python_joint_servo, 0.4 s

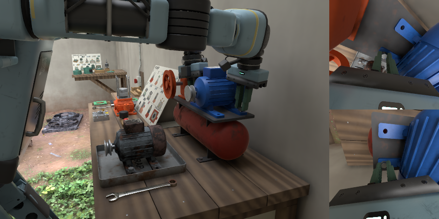R joints 104 8 -88 40 -87 82 -164, 651 -101 192, 0 16 -99, -26 96 15, 14. L joints 116 17 -112 71 -70 67 67, 577 74 192, 0 -17 -99, 31 -94 16, 14. Torso joints 466. Base. Camera 185 -695 378, 32 91 -26, 94 -34 -2
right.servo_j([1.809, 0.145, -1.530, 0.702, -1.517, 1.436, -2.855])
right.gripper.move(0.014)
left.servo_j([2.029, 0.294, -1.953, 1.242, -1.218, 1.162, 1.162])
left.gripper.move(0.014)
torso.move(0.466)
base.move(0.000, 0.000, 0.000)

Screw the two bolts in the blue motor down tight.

right.servo_j([1.809, 0.159, -1.532, 0.734, -1.516, 1.428, -2.431])
right.gripper.move(0.000)
left.servo_j([2.005, 0.308, -1.908, 1.250, -1.256, 1.179, 0.773])
left.gripper.move(0.000)
